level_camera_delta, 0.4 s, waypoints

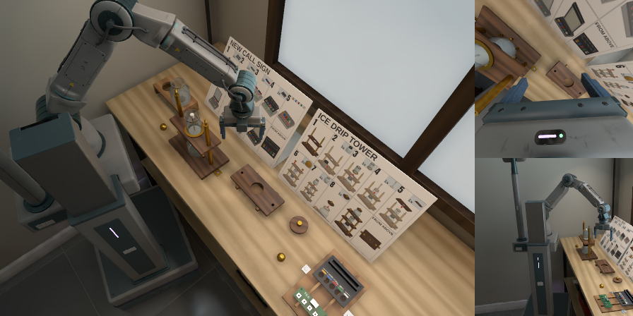R 10 902 661, 0 100 0, 100 0 -4, 110. Base. Camera 1095, -1 84 54, 100 1 0

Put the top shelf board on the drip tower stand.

R533566436499450500500 B500500500
